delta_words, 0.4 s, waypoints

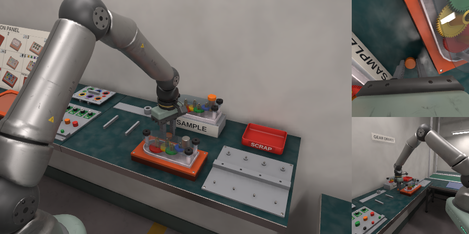R -27 593 817, 0 100 0, -77 0 -64, 30. Base. Camera 601, 0 54 84, 100 0 0

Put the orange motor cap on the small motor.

R right 1 up 11 near 1 tipaway 0 close 29 B500500500
